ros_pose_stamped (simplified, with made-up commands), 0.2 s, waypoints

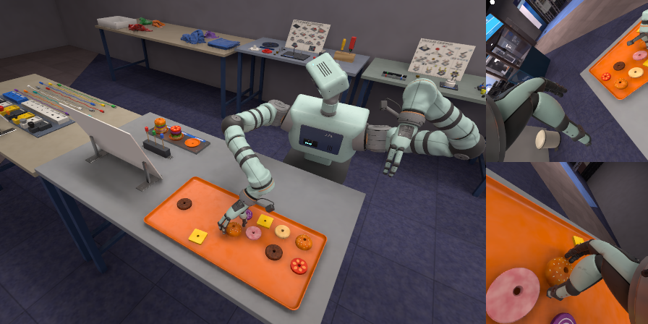R 681 -151 23, 0 -1 -100, 76 -65 1, 64, tips 13 1 105, 18 78 106, 3 77 105. L 484 244 330, 0 0 -100, -100 0 0, 81, tips 13 10 103, 18 -89 104, 3 -90 105. Base. Camera 1229 124 782, -72 -33 -61, -45 89 4
right_pose: {position: {x: 0.6810, y: -0.1506, z: 0.0233}, orientation: {x: 0.907, y: 0.421, z: 0.000, w: 0.004}}
right_gripper: {position: 0.0636}
right_thumb: {thumb_x: 0.0130, thumb_y: 0.0013, thumb_z: 0.1046}
right_index: {index_x: 0.0180, index_y: 0.0782, index_z: 0.1058}
right_middle: {middle_x: 0.0033, middle_y: 0.0768, middle_z: 0.1054}
left_pose: {position: {x: 0.4835, y: 0.2438, z: 0.3305}, orientation: {x: 0.707, y: -0.707, z: 0.000, w: 0.001}}
left_gripper: {position: 0.0806}
left_thumb: {thumb_x: 0.0127, thumb_y: 0.0103, thumb_z: 0.1033}
left_index: {index_x: 0.0178, index_y: -0.0890, index_z: 0.1043}
left_middle: {middle_x: 0.0034, middle_y: -0.0895, middle_z: 0.1052}
base: {forward: 0.0000, left: 0.0000, turn_left: 0.000}

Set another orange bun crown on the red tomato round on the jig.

right_pose: {position: {x: 0.6808, y: -0.1511, z: 0.0166}, orientation: {x: 0.907, y: 0.421, z: 0.001, w: 0.004}}
right_gripper: {position: 0.0525}
right_thumb: {thumb_x: 0.0130, thumb_y: 0.0061, thumb_z: 0.1046}
right_index: {index_x: 0.0180, index_y: 0.0687, index_z: 0.1058}
right_middle: {middle_x: 0.0033, middle_y: 0.0718, middle_z: 0.1054}
left_pose: {position: {x: 0.4831, y: 0.2434, z: 0.3307}, orientation: {x: 0.707, y: -0.707, z: 0.000, w: 0.001}}
